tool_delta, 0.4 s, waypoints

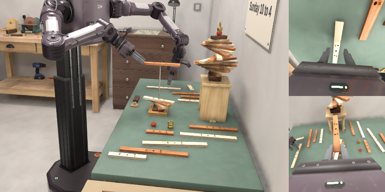R -2 351 1481, 81 58 -11, -13 0 -99, 23. L 175 574 1842, -26 97 3, -12 0 -99, 44. Base. Camera 627, 1 34 94, 100 -2 0

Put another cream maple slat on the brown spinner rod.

R492502506500499500478 L510499525500500501500 B500500500
